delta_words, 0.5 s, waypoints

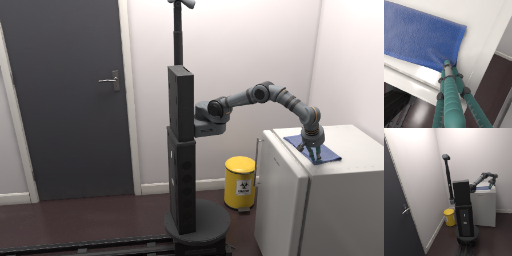R 606 803 1488, 33 88 33, 92 -24 -30, 19. Base. Camera 1678, 0 39 92, 100 1 0

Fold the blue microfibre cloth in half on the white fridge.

R up 5 away 1 tipaway 0 open 9
